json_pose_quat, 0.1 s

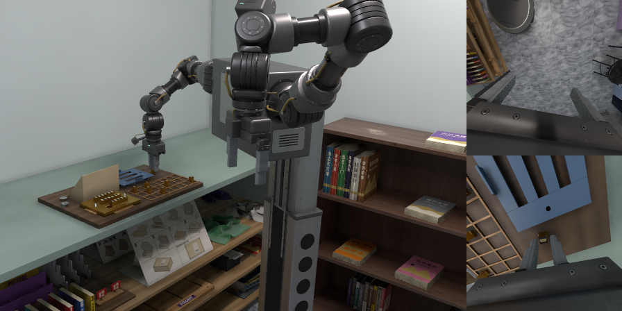R 197 -602 49, 0 0 -100, 27 -96 0, 25. L 383 504 420, 0 0 -100, 0 100 0, 110. Base. Camera 888 1362 762, -46 -84 -30, -88 47 4
{"right": {"position": [0.197, -0.602, 0.049], "rotation": [0.000, -0.991, -0.135, 0.002], "gripper": 0.025}, "left": {"position": [0.383, 0.504, 0.420], "rotation": [0.000, 0.000, -1.000, 0.000], "gripper": 0.110}, "base": [0.000, 0.000, 0.000]}

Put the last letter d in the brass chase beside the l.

{"right": {"position": [0.197, -0.602, 0.047], "rotation": [0.000, -0.991, -0.135, 0.001], "gripper": 0.000}}
